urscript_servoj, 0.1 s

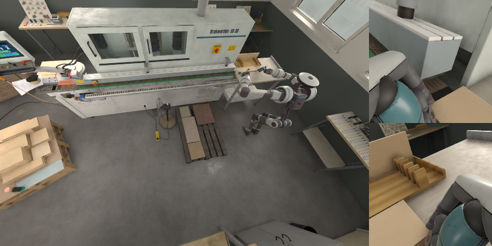R joints 104 25 -79 106 22 -89 137, 831 70 917, 49 47 -74, 69 -73 -1, 0, tips 30 54 100, 23 75 157, 9 54 93. L joints 94 77 -71 112 20 -64 137, 803 509 915, 69 -17 -70, -35 -93 -12, 0, tips 30 -55 100, 23 -79 158, 9 -55 93. Torso joints 354. Base. Camera -801 1810 2396, 43 -14 -89, -15 -99 9
servoj([1.8210, 0.4403, -1.3868, 1.8575, 0.3807, -1.5507, 2.3954]) # right
rq_move(255) # right
set_thumb([0.030, 0.054, 0.100]) # right
set_index([0.023, 0.075, 0.157]) # right
set_middle([0.009, 0.054, 0.093]) # right
servoj([1.6330, 1.3378, -1.2459, 1.9576, 0.3455, -1.1177, 2.3834]) # left
rq_move(255) # left
set_thumb([0.030, -0.055, 0.100]) # left
set_index([0.023, -0.079, 0.158]) # left
set_middle([0.009, -0.055, 0.093]) # left
set_torso([0.354])
set_base([0.000, 0.000, 0.0000])

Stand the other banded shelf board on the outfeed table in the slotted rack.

servoj([1.8179, 0.4268, -1.3881, 1.8504, 0.3894, -1.5307, 2.3875]) # right
set_thumb([0.029, 0.054, 0.100]) # right
set_index([0.029, 0.043, 0.147]) # right
servoj([1.6328, 1.3265, -1.2482, 1.9572, 0.3614, -1.1041, 2.3737]) # left
set_index([0.028, -0.046, 0.148]) # left
set_base([0.000, 0.000, -0.0002])
